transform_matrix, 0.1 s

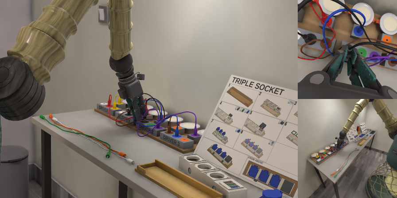R 796 -284 914, 33 -23 -92, -58 -82 0, 12. Camera -924 -935 1422, 91 33 -24, 35 -94 4
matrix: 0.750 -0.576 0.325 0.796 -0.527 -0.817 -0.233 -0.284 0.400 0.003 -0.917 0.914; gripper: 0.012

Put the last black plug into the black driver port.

matrix: 0.750 -0.576 0.326 0.796 -0.527 -0.817 -0.233 -0.283 0.400 0.003 -0.916 0.907; gripper: 0.000
